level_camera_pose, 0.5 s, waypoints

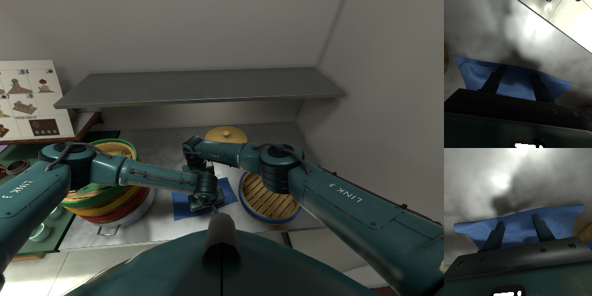R -83 594 355, 5 99 -13, 95 0 32, 59. L -55 594 267, -5 98 16, -94 0 -33, 60. Base. Head 0 46. Camera 609, 0 72 70, 100 0 0
R479648339505599487595500532059 L486648317495598516406500467060 B500500500 E500500

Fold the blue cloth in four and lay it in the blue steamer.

R479649339505599487595499532045 L486649317495598517406501467045 E501500
